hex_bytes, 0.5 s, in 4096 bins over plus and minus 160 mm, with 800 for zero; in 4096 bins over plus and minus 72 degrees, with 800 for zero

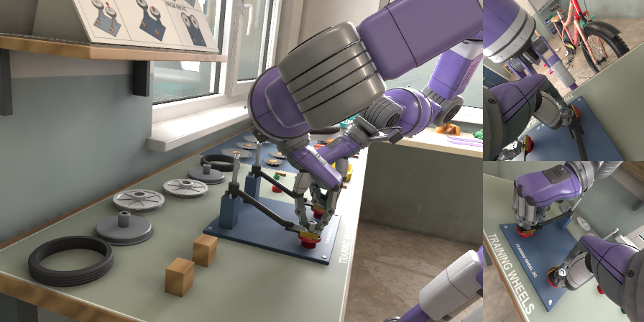R 211 291 807, 0 100 0, -99 0 -15, 8, tips 15 30 124, 16 62 125, 7 45 63, -10 42 56. L 164 291 666, -1 100 0, -93 -1 36, 8, tips 15 -30 124, 16 -62 127, 6 -45 63, -10 -42 56. Base. Camera 349, 3 27 96, 99 -10 0

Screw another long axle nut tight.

80C8067FD8057FF1F0D8D7FC7BC8007FA8338008017E28738007F18687FA8088068018041F2D777F783B8007F27AC7EE80181686F801811874800800800
